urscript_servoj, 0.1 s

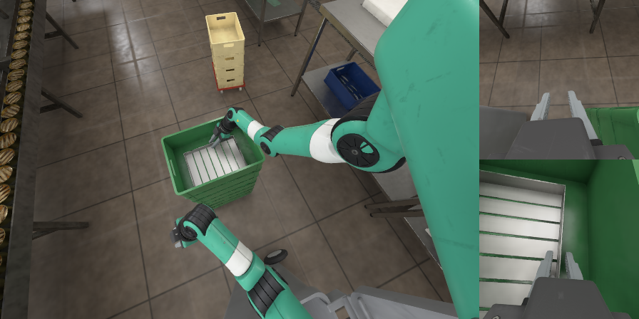R joints 48 24 52 -145 66 91, 378 -433 778, 53 19 -82, 45 -89 8, 22. L joints -40 26 86 148 97 -119, 419 14 927, 49 27 -83, 48 -87 0, 32. Torso joints 334. Base. Camera 204 -56 1545, 3 -36 -93, -100 -7 0
servoj([0.8457, 0.4231, 0.9021, -2.5284, 1.1554, 1.5940]) # right
rq_move(185) # right
servoj([-0.6973, 0.4462, 1.5079, 2.5863, 1.6950, -2.0828]) # left
rq_move(154) # left
set_torso([0.334])
set_base([0.000, 0.000, 0.0000])

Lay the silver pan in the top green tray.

servoj([0.8455, 0.4089, 0.9574, -2.5385, 1.1883, 1.6196]) # right
